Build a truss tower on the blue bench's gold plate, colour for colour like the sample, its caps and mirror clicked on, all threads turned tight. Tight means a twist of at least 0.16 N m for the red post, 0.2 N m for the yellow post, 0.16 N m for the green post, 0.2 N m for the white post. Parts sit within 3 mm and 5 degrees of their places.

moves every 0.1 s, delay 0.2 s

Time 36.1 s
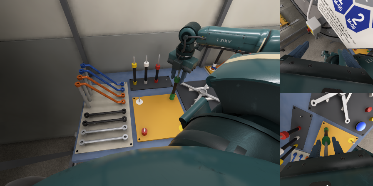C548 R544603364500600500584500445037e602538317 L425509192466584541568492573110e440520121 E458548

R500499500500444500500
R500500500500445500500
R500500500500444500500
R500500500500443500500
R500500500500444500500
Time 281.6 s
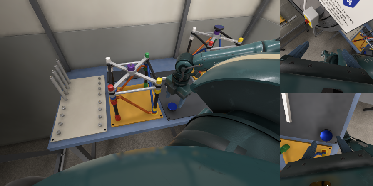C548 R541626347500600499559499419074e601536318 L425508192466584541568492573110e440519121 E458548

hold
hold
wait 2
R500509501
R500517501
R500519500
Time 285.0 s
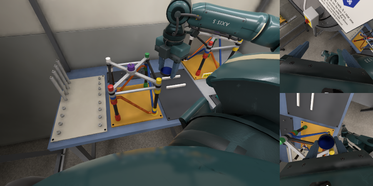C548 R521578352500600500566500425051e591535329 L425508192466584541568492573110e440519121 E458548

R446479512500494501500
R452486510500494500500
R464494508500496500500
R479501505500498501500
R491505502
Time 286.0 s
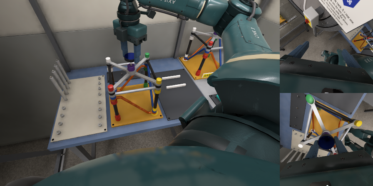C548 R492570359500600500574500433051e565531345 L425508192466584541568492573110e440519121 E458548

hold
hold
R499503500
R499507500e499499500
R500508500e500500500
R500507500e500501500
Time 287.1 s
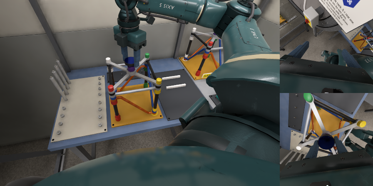C548 R491575359500600500574500432051e565531345 L425508192466584541568492573110e440519121 E458548

R500508500
R500509500
R500510500
hold
hold
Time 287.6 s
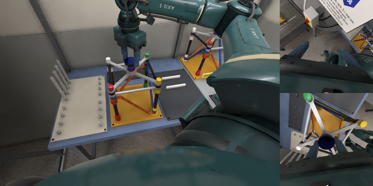C548 R491575359499600501574501432051e565531345 L425508192466584542568491573110e440519121 E458548

R500507500
R500505500
R500502500
R500501500
hold
hold
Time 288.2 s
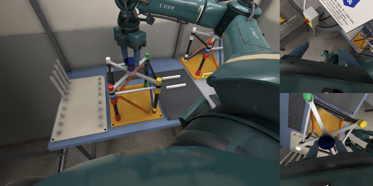C548 R491575359500600500574500432051e565531345 L425508192466584541568492573110e440519121 E458548

R500501500500500500539
hold
hold
hold
hold
hold
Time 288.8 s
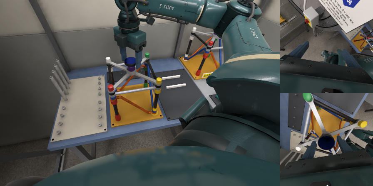C548 R491576359500600500574500432077e565531345 L425508192466584541568492573110e440519121 E458548

hold
hold
R500495500
R500488500
R505483500
R513482501
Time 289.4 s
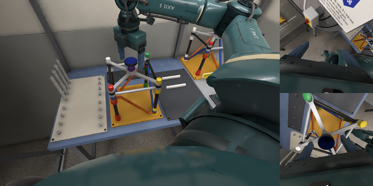C548 R491574359499600500574500432090e565531345 L425508192466584541568492573110e440519121 E458548

R528486503
R546491504
R559497505500500499500
R562501505
R562503505
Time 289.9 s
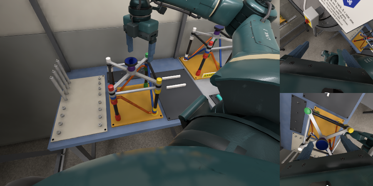C548 R507567360499600500574501432090e580531338 L425508192466584541568492573110e440519121 E458548

R562505505
R559505504
R552505503
R539504503e518507477
R524502502e509505486
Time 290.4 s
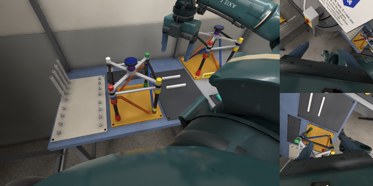C548 R539569362500600500574500432090e600536320 L425508192466584541568492573110e440519121 E458548

R512501501e503504493
R505500501
hold
hold
R500500500
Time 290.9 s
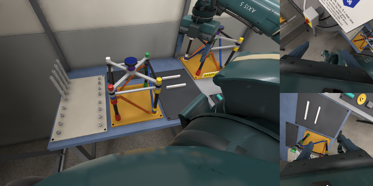C548 R549570363500600500574500432090e603537316 L425508192466584541568492573110e440519121 E458548

hold
hold
hold
hold
hold
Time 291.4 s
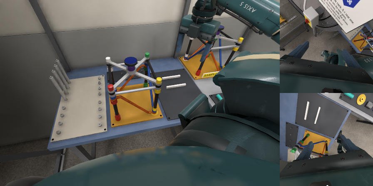C548 R549570363500600500574500432090e603537316 L425508192466584541568492573110e440519121 E458548

hold
hold
hold
hold
hold
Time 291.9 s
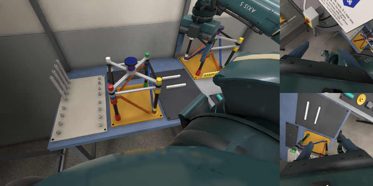C548 R549570363500600500574500432090e603537316 L425508192466584541568492573110e440519121 E458548

done
